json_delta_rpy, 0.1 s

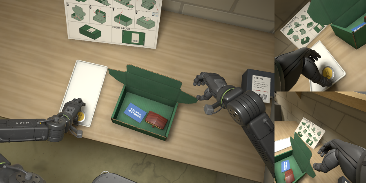R 531 -108 1201, -10 32 -94, 89 46 6, 30, tips 13 18 104, 17 61 105, 3 61 105, -11 61 102, -23 63 92. L 374 286 891, 5 -4 -100, -99 -13 -4, 72, tips 13 3 105, 18 -82 106, 3 -82 105, -10 -82 102, -24 -82 89. Base. Camera 194 -38 2043, 30 12 -95, 37 -93 0

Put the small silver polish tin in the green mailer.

{"left": {"position": {"x": -0.6, "y": 0.6, "z": 0.0}, "rotation": {"roll": 0.1, "pitch": 0.4, "yaw": -0.1}, "grip": 0.89}}
